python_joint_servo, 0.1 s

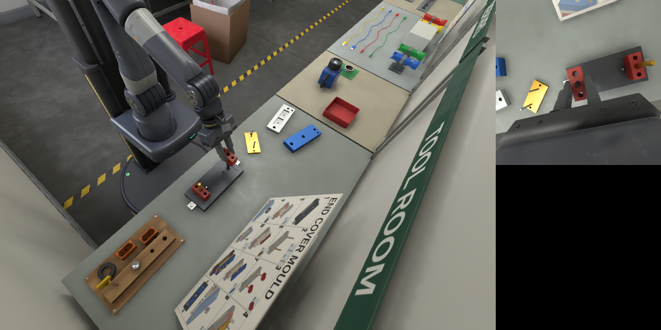R joints -1 5 110 -1 41 3, 446 7 106, 41 0 -91, -1 -100 0, 25. Torso joints 356. Base. Camera 711 -314 721, -26 46 -85, 78 62 9
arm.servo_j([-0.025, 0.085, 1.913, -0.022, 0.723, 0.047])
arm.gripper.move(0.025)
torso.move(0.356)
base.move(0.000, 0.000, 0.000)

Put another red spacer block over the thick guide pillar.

arm.servo_j([-0.026, 0.094, 1.922, -0.023, 0.705, 0.051])
arm.gripper.move(0.000)
